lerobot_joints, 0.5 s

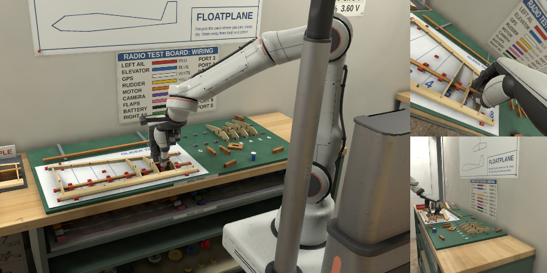R joints -41 -5 130 -61 42 69, 480 247 52, 4 -3 -100, 100 -6 4, 9, tips 21 49 177, 34 78 179, 9 80 179, -14 59 84, -31 57 76. Torso joints 427. Camera -654 720 669, 80 -45 -40, -47 -88 4
{"j1.pos": -40.9, "j2.pos": -5.1, "j3.pos": 130.3, "j4.pos": -61.0, "j5.pos": 42.2, "j6.pos": 69.3, "grip.pos": 7, "thumb_x.pos": 21.0, "thumb_y.pos": 49.0, "thumb_z.pos": 177.2, "index_x.pos": 33.7, "index_y.pos": 78.5, "index_z.pos": 178.6, "middle_x.pos": 9.0, "middle_y.pos": 80.0, "middle_z.pos": 178.6, "ring_x.pos": -14.5, "ring_y.pos": 59.2, "ring_z.pos": 83.6, "little_x.pos": -30.6, "little_y.pos": 57.4, "little_z.pos": 76.3, "t1.pos": 427.0}

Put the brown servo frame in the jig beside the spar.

{"j1.pos": -40.8, "j2.pos": -7.5, "j3.pos": 128.1, "j4.pos": -57.6, "j5.pos": 45.8, "j6.pos": 62.8, "grip.pos": 13, "thumb_x.pos": 20.8, "thumb_y.pos": 47.2, "thumb_z.pos": 176.1, "index_x.pos": 33.7, "index_y.pos": 86.2, "index_z.pos": 178.5, "middle_x.pos": 9.1, "middle_y.pos": 86.0, "middle_z.pos": 178.5, "ring_x.pos": -14.3, "ring_y.pos": 58.7, "ring_z.pos": 87.8, "little_x.pos": -29.6, "little_y.pos": 55.4, "little_z.pos": 82.3, "t1.pos": 427.0}
